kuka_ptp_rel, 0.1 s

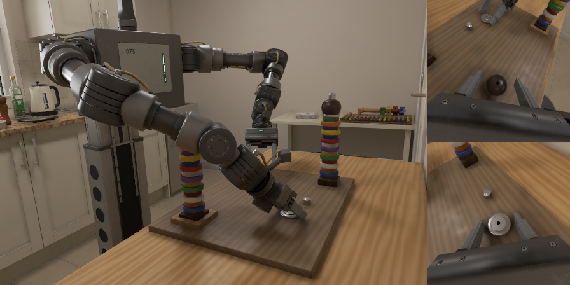R joints 77 18 -109 60 -21 20 -111, 677 -45 35, 21 69 -69, 96 -29 0, 64. L joints 86 49 -123 120 -11 -16 -102, 483 151 82, 33 -64 -69, -89 -46 0, 70. Torso joints 730. Camera 989 -715 379, -61 76 -22, 78 62 -5

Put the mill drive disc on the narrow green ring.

R: PTP_REL {A1 -0.09, A2 -0.12, A3 0.00, A4 -0.12, A5 0.04, A6 -0.03, A7 -0.01}
R: GRIP(23.6)
